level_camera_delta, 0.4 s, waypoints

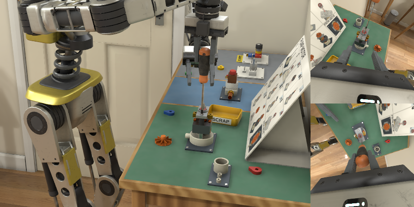R 143 470 1328, 0 100 -1, 93 0 -37, 32. L 150 597 1469, -1 61 -79, -100 -1 0, 60. Base. Camera 753, 0 42 91, 100 -1 0

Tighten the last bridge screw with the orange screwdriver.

R501502500500523500490 L500500500 B500500500
